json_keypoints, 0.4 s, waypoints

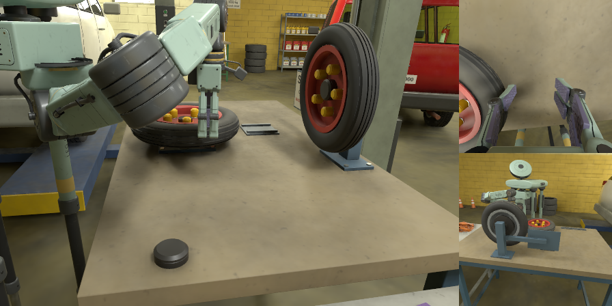R 506 128 130, -1 1 -100, 18 -98 -1, 70. Base. Camera 652 -634 357, -11 93 -35, 99 13 3
{"arm": {"points": [507.2, 127.2, 250.1, 497.8, 172.4, 130.5, 514.2, 83.7, 129.7]}, "base": [0.0, 0.0, 0.000]}

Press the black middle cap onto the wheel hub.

{"arm": {"points": [530.6, -14.1, 230.9, 521.9, 30.6, 111.0, 538.2, -58.2, 110.7]}, "base": [-0.1, 0.0, 0.000]}
